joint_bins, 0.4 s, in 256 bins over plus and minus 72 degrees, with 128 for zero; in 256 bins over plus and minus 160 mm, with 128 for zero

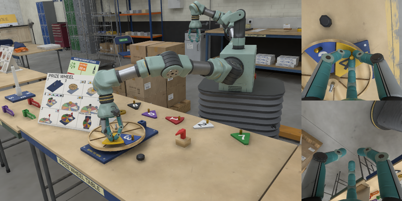R joints 159 61 -134 82 -124 149 53, 383 -487 1130, 0 0 -100, 15 99 0, 30, tips 0 -23 147, 20 12 147, -20 12 147. L joints -58 128 17 43 -83 96 30, 450 689 895, -15 17 -97, 10 98 15, 6, tips 0 11 146, 10 -5 145, -10 -5 145. Torso joints 245. Base. Camera -96 1484 1404, 39 -85 -35, -92 -39 -6

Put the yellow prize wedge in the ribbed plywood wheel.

128 128 128 128 128 128 128 55 128 128 128 128 128 128 128 128 128 124 129 129 126 129 128 126 12 128 128 128 128 128 128 128 128 128 128 128 128 128
